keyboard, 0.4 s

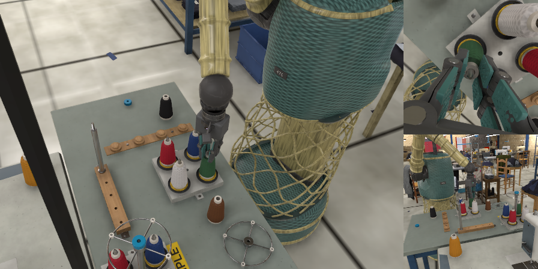R 70 838 757, 0 100 0, -87 0 50, 18. Base. Camera 980, 4 71 70, 100 -6 0

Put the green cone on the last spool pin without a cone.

> f1 z25
